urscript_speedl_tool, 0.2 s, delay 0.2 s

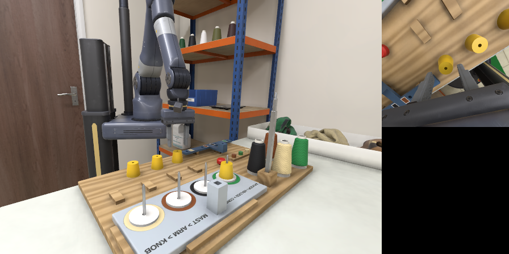R -44 194 641, 0 100 0, -93 0 -36, 50. Base. Camera 284, 0 21 98, 100 -2 0

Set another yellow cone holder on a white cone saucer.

speedl(in_tool([-0.002, 0.002, 0.100, 0.00, 0.00, 0.02]), a=5)
rq_move(140)
set_base([0.000, 0.000, 0.00])
